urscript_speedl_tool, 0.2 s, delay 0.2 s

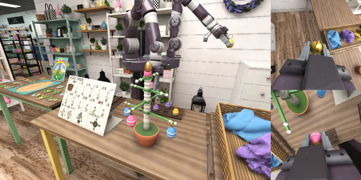R 95 272 740, -11 99 -13, -75 1 67, 38. L 628 45 938, 50 67 -55, -74 0 -68, 40. Base. Camera 1269, 0 36 93, 100 1 0

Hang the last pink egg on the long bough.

speedl(in_tool([0.000, -0.042, 0.023, 0.00, 0.00, 0.00]), a=5) # right
rq_move(177) # right
speedl(in_tool([-0.001, -0.001, -0.001, 0.00, 0.00, 0.00]), a=5) # left
rq_move(173) # left
set_base([0.000, 0.000, 0.00])
